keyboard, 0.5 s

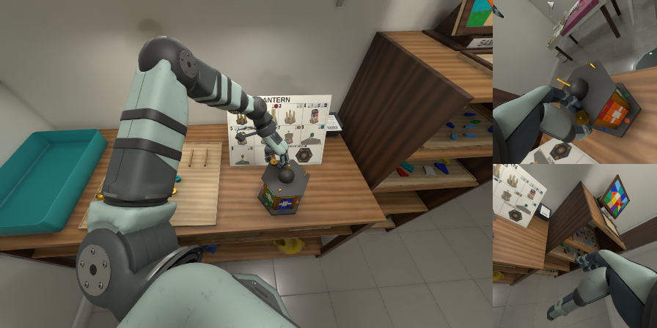R 402 262 81, 0 100 1, 55 -1 84, 81, tips 13 -10 103, 18 89 104, 3 90 105, -11 90 102. L 99 516 402, 1 100 1, -81 0 59, 33, tips 13 -16 104, 20 -62 105, 5 -62 105, -8 -33 55. Base. Head 33 53. Camera 683, 0 80 60, 100 0 0

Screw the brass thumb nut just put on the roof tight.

L> f3 w1 q2 x13 thumb 0 -1 0 index 0 9 0 middle 0 8 0
